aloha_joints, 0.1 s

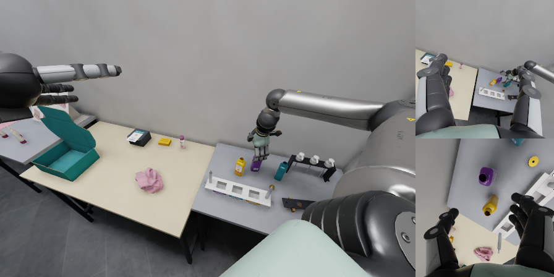R joints 111 82 -119 106 -74 -12 -50, 473 -529 1056, 21 -15 -97, -93 29 -24, 98, tips 0 -60 146, 23 56 147, 0 56 147, -23 56 147. L joints 94 45 -46 127 -65 -7 -126, 514 3 1493, 57 -75 -33, -68 -66 32, 126, tips 0 76 145, 23 -74 147, 0 -74 147, -23 -74 147. Torso joints 876. Base. Camera 126 -45 1610, 64 -39 -66, -52 -86 0
[1.638, 0.790, -0.799, 2.218, -1.141, -0.130, -2.205, 1.00, 0.000, 0.076, 0.145, 0.023, -0.074, 0.147, 0.000, -0.074, 0.147, -0.023, -0.074, 0.147, 1.932, 1.436, -2.073, 1.850, -1.283, -0.217, -0.870, 0.78, 0.000, -0.060, 0.146, 0.023, 0.056, 0.147, 0.000, 0.056, 0.147, -0.023, 0.056, 0.147, 0.876, 0.000, 0.000, 0.000]

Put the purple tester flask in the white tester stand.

[1.637, 0.790, -0.799, 2.219, -1.140, -0.130, -2.205, 1.00, 0.000, 0.076, 0.145, 0.023, -0.074, 0.147, 0.000, -0.074, 0.147, -0.023, -0.074, 0.147, 1.950, 1.416, -2.110, 1.790, -1.275, -0.165, -0.417, 0.66, 0.000, -0.054, 0.145, 0.023, 0.045, 0.147, 0.000, 0.045, 0.147, -0.023, 0.045, 0.147, 0.876, 0.000, 0.000, 0.000]
